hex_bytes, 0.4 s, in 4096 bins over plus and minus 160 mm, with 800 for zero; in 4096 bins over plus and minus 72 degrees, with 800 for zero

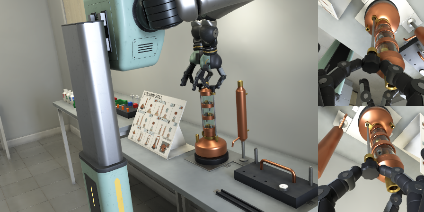R 200 309 1417, 3 98 21, -95 -3 31, 24, tips 0 -23 144, 23 78 145, 0 19 146, -23 78 144. L 154 310 1496, -10 98 -19, 94 3 -33, 24, tips 0 22 144, 23 -79 145, 0 -20 146, -23 -78 145. Base. Camera 674, -3 26 97, 99 11 0

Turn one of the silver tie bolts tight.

8107F88087868175C3CA18007598338008167EE80091E8698008008007FF7F98017867E95B9CBD8008C18408007D17EF8006E4868800800800800800800
